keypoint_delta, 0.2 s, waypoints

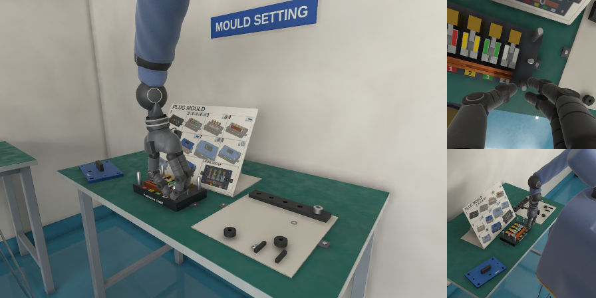R -147 295 669, 13 99 2, 87 -11 -47, 17, tips 0 -20 177, 15 19 178, -15 18 178. Base. Camera 1136, 0 26 97, 100 1 0

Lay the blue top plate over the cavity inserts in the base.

R499483502492502504508500495t500495500i500504500m500505501
